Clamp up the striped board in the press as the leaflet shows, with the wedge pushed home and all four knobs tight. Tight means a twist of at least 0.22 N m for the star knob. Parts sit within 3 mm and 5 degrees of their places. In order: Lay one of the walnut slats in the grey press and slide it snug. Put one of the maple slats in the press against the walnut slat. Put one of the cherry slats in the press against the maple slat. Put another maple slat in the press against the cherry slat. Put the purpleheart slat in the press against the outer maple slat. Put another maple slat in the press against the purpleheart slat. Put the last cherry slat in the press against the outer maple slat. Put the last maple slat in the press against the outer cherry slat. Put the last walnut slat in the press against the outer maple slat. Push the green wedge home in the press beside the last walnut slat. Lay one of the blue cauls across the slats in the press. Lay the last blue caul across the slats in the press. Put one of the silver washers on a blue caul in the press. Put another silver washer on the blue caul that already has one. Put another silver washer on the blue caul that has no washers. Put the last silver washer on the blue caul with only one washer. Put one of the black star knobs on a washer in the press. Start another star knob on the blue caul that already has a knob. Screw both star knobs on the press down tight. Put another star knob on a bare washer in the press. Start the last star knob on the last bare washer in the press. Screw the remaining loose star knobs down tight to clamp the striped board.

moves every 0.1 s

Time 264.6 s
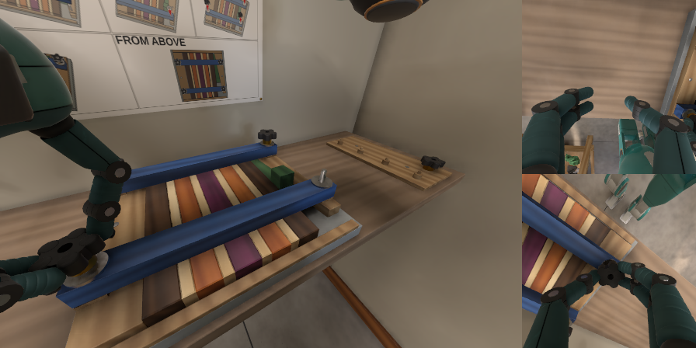C533 R464531272500600497461497408021t500481645i512519646m488519646e530480308 L413521261500600500588500547044t500531645i512470646m488470646e378437199 E478533

Rt500508497m500493498
Ri500496499m500494499
Rt500506498i500497499m500496499
Rt500502500i500499500m500499500
Rt500499500i500501500m500501500
Rt500498500i500502500m500502500
Rt500497500i500504500m500504500
Rt500496500i500505500m500505500
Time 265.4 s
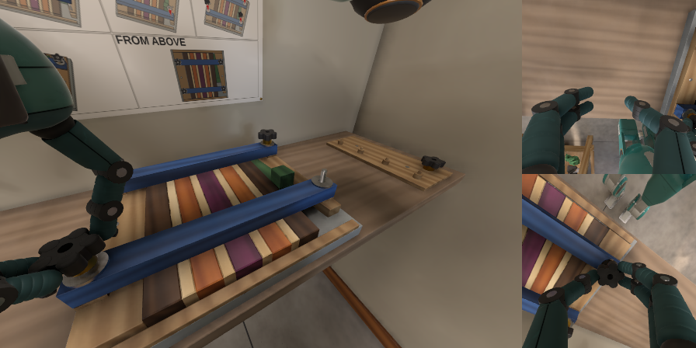C533 R464531272499600497460497408026t500477645i512521646m488521646e530481308 L413521261500600500588500547044t500531645i512470646m488470646e378437199 E478533

Rt500491500i500510500m500510500 L500500500
Ri500510500
Rt500495500m500505500
Ri500502500
R500499500i500499500
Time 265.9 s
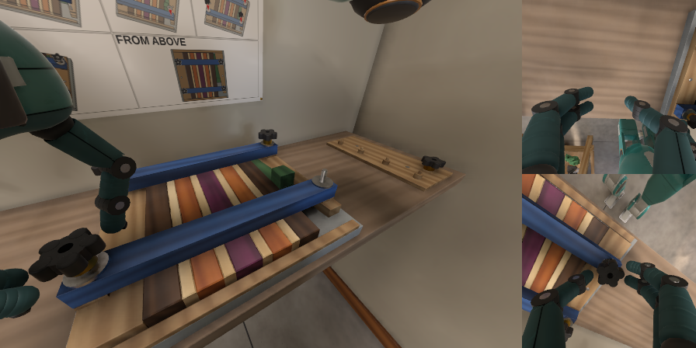C533 R464531272499600497460497408044t500469645i512532646m488530646e530481307 L413521261500600501588500547044t500531645i512470646m488470646e378437199 E478533

R500492500
R502484501501499500500
R512481505501494500500
R523484511500487500500
R535491517500480500500e536484514
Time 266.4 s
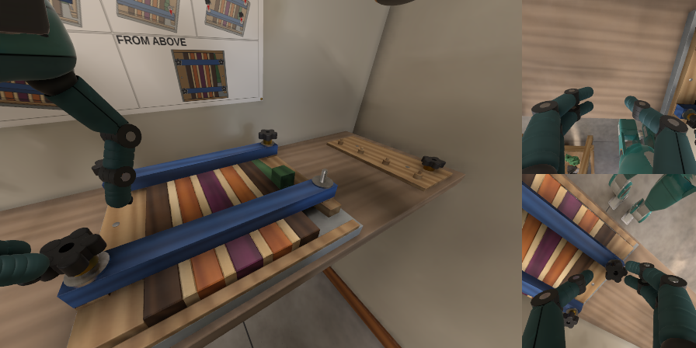C533 R469524274499600498469498405044t500469645i512531646m488530646e535477310 L413521261500600501588500547044t500531645i512470646m488470646e379437199 E478533

R544497521500475499500e547484515
R547499522500473499500
R548501522500473500500 L501501500499499500500
R548500522500473500500 L506500501499493500500
R548500522500473499500 L514500503500485500500
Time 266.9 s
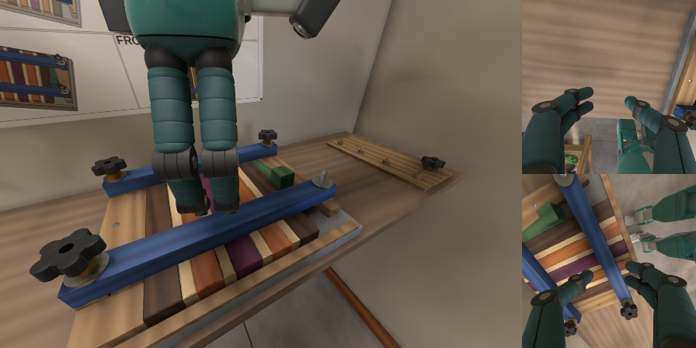C533 R494523286500600498518498402044t500469645i512531646m488530646e562472316 L414521261500600500586500551044t500531645i512470646m488470646e379437201 E478533

R548500523501472499500 L525500505500473500500
R548501523501472500500 L535501506500463500500
R547502522500472500500 L540502507500457499500
R547502522500473499500 L541502507500455499500e515491535
R547502523501472499500 L542501507500454499500
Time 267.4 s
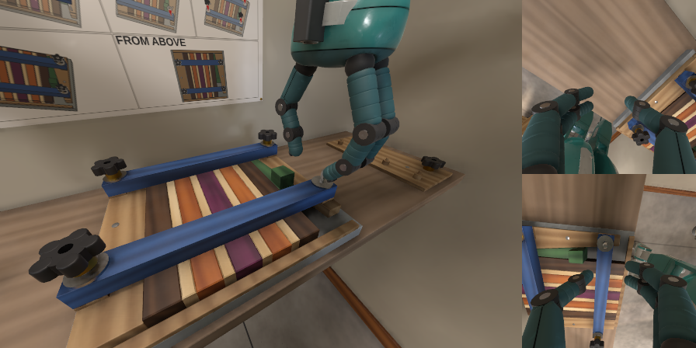C533 R520524298501600499564499423044t500469645i512531646m488530646e593469310 L432522265500600500536500593044t500531645i512470646m488470646e383434215 E478533

R547502523501472500500 L542501507500454499500
R548502522500472500500 L542501508499453499500
R547502522500473500500 L541501508499453499500e527491536
R547503522500473500500 L540502507500455499500e529490533
R547502523501472500500 L537501506500458500500e529492530
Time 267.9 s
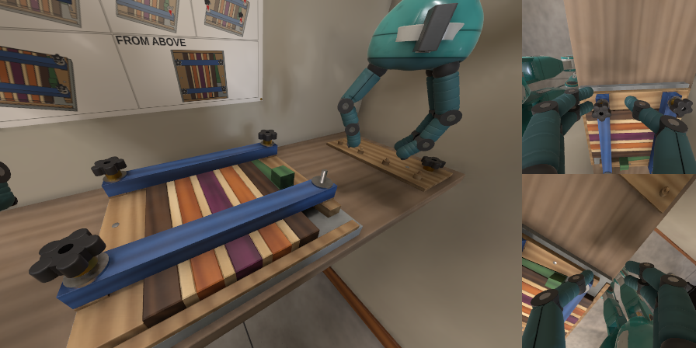C533 R545525311501600499593499464044t500469645i512531646m488530646e617461295 L454522269500600500453500588044t500531645i512470646m488470646e397430235 E478533

R547502523501472500500 L529501505500467499500e523495522
R547502523501472500500 L519500504500479499500
R547502522501472500500 L508500501500490499500
R547503522500472500500 L502500500500496500500
R546508522500472500500
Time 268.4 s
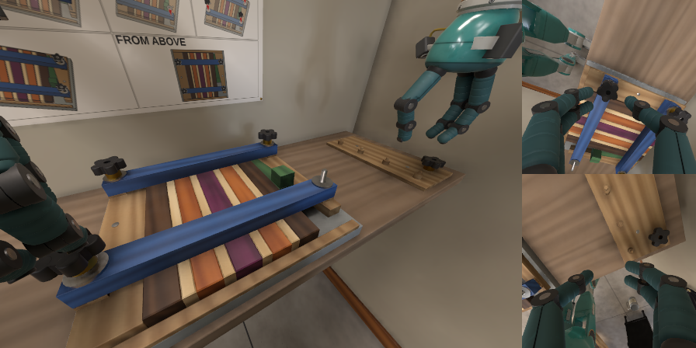C533 R571526323500600500599500515044t500469645i512531646m488530646e629451280 L463522271500600500425500566044t500531645i512470646m488470646e404428242 E478533

R545514522501471500500
R543520521501471500500
R539523518501473500500
R528520513501480500500
R518514508500487499500
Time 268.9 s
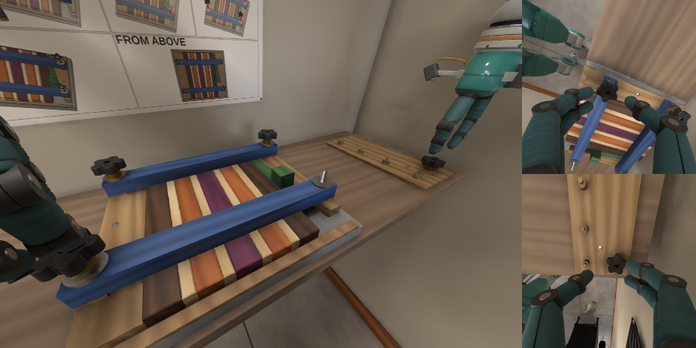C533 R592536333499600500581501559044t500469645i512531646m488530646e631450276 L463522271500600500425500566044t500531645i512470646m488470646e404428242 E478533

R509508504500493499500 L500500500
hold
hold
hold
hold
R498508501500499500500
